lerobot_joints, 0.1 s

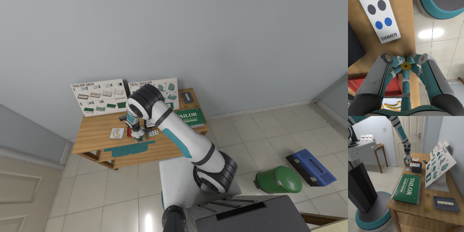R joints -42 56 96 1 28 -76, 463 362 815, 0 1 -100, -45 89 1, 20, tips 0 -19 147, 17 -6 147, 11 15 146, -10 14 147, -17 -6 147. Torso joints 778. Base. Head -11 55. Camera 13 175 1713, 56 -12 -82, -20 -98 0
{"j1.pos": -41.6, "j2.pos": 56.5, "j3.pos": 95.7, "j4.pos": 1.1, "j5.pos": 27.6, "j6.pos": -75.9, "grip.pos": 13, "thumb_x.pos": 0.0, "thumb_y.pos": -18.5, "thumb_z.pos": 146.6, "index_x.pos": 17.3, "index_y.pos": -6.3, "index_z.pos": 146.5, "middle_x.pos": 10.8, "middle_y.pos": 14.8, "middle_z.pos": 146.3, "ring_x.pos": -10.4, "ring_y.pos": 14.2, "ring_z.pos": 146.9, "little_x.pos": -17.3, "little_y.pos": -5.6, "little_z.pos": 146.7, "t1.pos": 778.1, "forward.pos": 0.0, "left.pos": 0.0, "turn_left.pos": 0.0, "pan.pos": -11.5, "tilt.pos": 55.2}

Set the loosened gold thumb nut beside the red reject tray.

{"j1.pos": -41.6, "j2.pos": 56.4, "j3.pos": 95.8, "j4.pos": 1.0, "j5.pos": 27.6, "j6.pos": -75.9, "grip.pos": 4, "thumb_x.pos": 0.0, "thumb_y.pos": -14.0, "thumb_z.pos": 144.2, "index_x.pos": 11.8, "index_y.pos": -3.8, "index_z.pos": 144.0, "middle_x.pos": 6.8, "middle_y.pos": 9.3, "middle_z.pos": 143.3, "ring_x.pos": -6.4, "ring_y.pos": 8.7, "ring_z.pos": 143.9, "little_x.pos": -10.3, "little_y.pos": -4.1, "little_z.pos": 143.7, "t1.pos": 778.1, "forward.pos": 0.0, "left.pos": 0.0, "turn_left.pos": 0.0, "pan.pos": -11.5, "tilt.pos": 55.2}
